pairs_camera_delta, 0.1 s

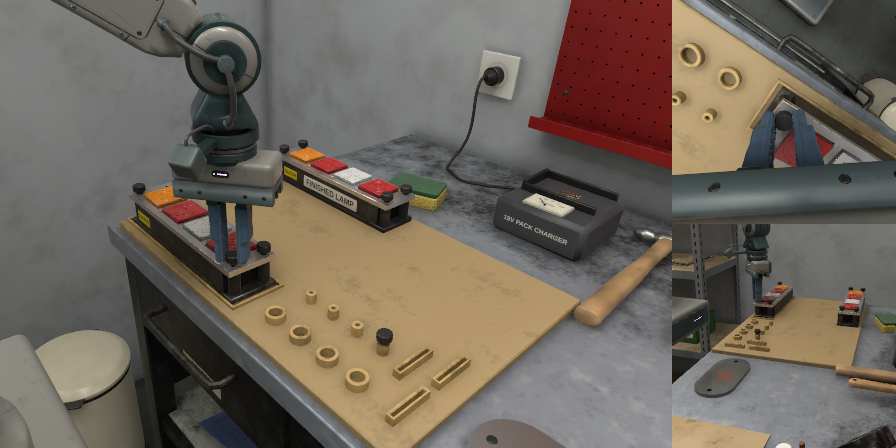R -121 31 631, -4 88 47, -99 -10 11, 15. Base. Camera 415, 5 -88 -48

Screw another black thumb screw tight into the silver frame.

position x=+0 y=+1 z=-2 rotation rx=+0.0 ry=+0.3 rz=+0.2 grip=-9 | base forward=+0 left=+0 turn_left=+0.0
